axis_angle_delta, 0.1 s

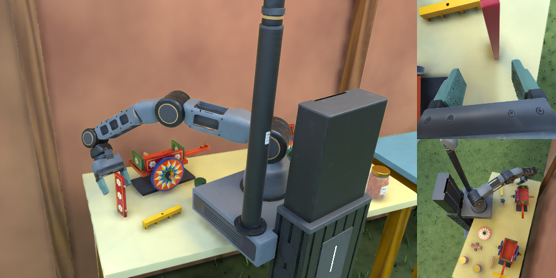R 428 341 825, -69 -7 -72, -8 100 -1, 74. Base. Camera -680 787 1585, 72 -54 -44, -59 -81 4

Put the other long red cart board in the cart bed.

position: -0.1 -0.1 0.1; rotation: 0.32 0.40 0.86 2.1
